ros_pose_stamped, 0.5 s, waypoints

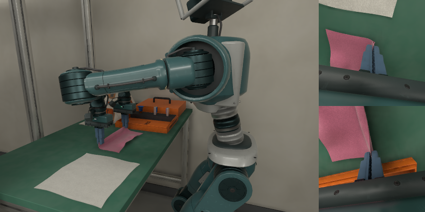R 458 -116 34, 0 0 -100, 100 -4 0, 3. L 463 98 33, -1 0 -100, 100 -4 -1, 2. Base. Camera -37 785 389, 31 -92 -24, -95 -32 0
right_pose: {position: {x: 0.4576, y: -0.1160, z: 0.0338}, orientation: {x: -0.723, y: -0.691, z: 0.000, w: 0.002}}
right_gripper: {position: 0.0026}
left_pose: {position: {x: 0.4630, y: 0.0983, z: 0.0330}, orientation: {x: -0.720, y: -0.694, z: 0.004, w: 0.004}}
left_gripper: {position: 0.0021}
base: {forward: 0.0000, left: 0.0000, turn_left: 0.000}

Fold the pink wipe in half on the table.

right_pose: {position: {x: 0.4720, y: -0.1164, z: 0.0197}, orientation: {x: -0.722, y: -0.691, z: -0.005, w: 0.002}}
right_gripper: {position: 0.0051}
left_pose: {position: {x: 0.4770, y: 0.0980, z: 0.0189}, orientation: {x: -0.720, y: -0.694, z: 0.003, w: 0.002}}
left_gripper: {position: 0.0000}
base: {forward: 0.0000, left: -0.0001, turn_left: 0.000}
